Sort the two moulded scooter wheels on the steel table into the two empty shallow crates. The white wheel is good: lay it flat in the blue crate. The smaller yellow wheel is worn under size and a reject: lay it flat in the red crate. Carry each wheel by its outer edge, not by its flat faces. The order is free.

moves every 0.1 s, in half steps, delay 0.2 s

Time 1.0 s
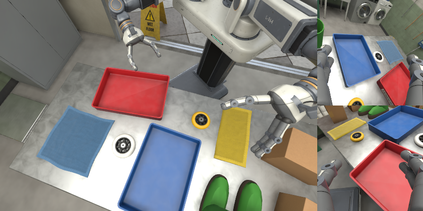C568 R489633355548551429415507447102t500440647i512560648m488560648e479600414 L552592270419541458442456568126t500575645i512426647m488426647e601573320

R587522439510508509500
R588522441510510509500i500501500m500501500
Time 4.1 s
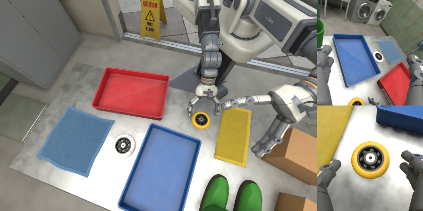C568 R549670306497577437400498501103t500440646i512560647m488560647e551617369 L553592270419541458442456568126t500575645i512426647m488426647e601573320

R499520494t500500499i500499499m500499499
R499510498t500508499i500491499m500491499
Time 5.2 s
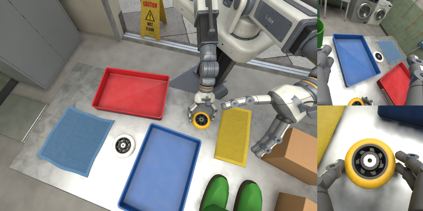C568 R549676304497578437400497501086t500448646i512551647m488550646e551622366 L553592270419541458442456568126t500575645i512426647m488426647e601573320

R493472505500504500500
R479446511500508500500
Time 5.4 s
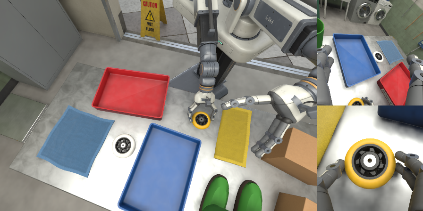C568 R549676304497578437400498502085t500447646i512550646m488549647e551621366 L553592270419541458442456568126t500575645i512426647m488426647e601573320

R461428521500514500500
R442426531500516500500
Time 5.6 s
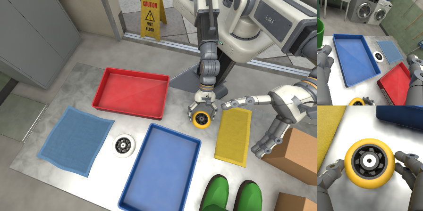C568 R547671304495578438400497505085t500447646i512550646m488549647e550617367 L553592270419541458442456568126t500575645i512426647m488426647e601573320

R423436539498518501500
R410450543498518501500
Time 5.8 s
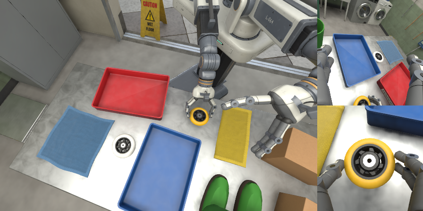C568 R541663307491578438401497510085t500447646i512550646m488549647e547611370 L553592270419541458442456568126t500575645i512426647m488426647e601573320

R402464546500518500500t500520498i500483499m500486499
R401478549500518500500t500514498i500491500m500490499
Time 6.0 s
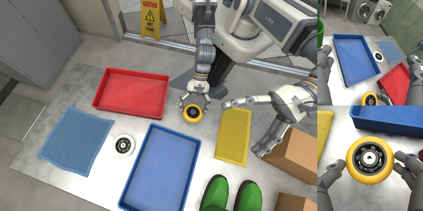C568 R531658312487578438401497517062t500460646i512539646m488540647e542607374 L553592270419541458442456568126t500575645i512426647m488426647e601573320

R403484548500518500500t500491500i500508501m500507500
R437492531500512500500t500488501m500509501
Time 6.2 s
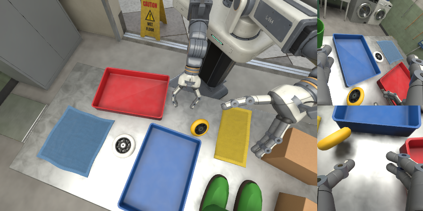C568 R521655317484578439403498523049t500468644i512533646m488534646e535605379 L553592270419541458442456568126t500575645i512426647m488426647e601573320

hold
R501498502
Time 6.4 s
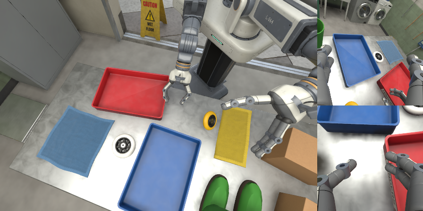C568 R513654320481578440404498528062t500460645i512539647m488540647e530604381 L553592270419541458442456568126t500575645i512426647m488426647e601573320

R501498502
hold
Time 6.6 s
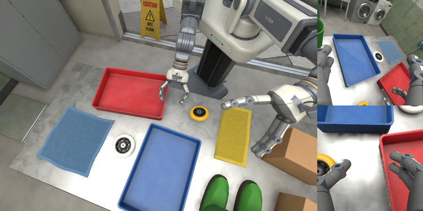C568 R512654320481578440404498528069t500457645i512543647m488543647e530604381 L553592270419541458442456568126t500575645i512426647m488426647e601573320

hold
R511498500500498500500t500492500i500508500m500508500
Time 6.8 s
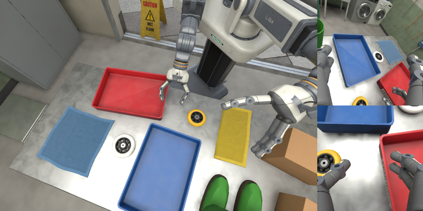C568 R512654320481578440404498528069t500456645i512543647m488543647e530604381 L553592270419541458442456568126t500575645i512426647m488426647e601573320

R526500495500494500500t500483500i500517500m500517500
R551498491500490500500t500479500i500521500m500521500
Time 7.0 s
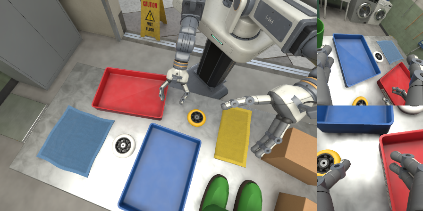C568 R513654320481578440404498528073t500454645i512545647m488545647e531604381 L553592270419541458442456568126t500575645i512426647m488426647e601573320

R571496487500486500500
R585496485500482500500t500492500
